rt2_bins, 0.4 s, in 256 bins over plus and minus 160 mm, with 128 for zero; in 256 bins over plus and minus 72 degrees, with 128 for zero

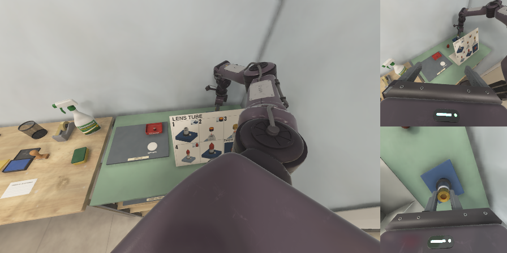R 380 -691 107, 0 0 -100, 42 -91 0, 29. L 488 108 564, 12 -81 -57, -99 -9 -7, 110. Base. Head -50 51. Camera 105 -61 712, 41 -49 -77, -77 -64 0

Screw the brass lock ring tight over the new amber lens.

0 128 128 128 128 128 91 255 128 128 128 128 128 128 0 128 128 128 128 128
